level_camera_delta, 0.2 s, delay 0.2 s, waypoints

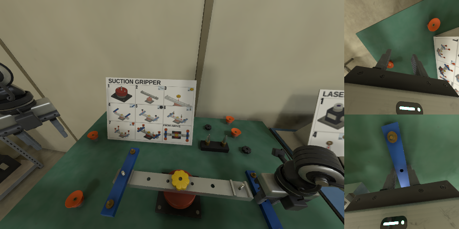R 293 433 123, 0 100 0, 100 0 -7, 29. L -382 282 239, 0 100 0, 65 0 76, 54. Base. Head 5 38. Camera 454, 0 61 79, 100 0 0

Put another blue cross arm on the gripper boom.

R499470502500501500485 L500500500499501500499 B500500500
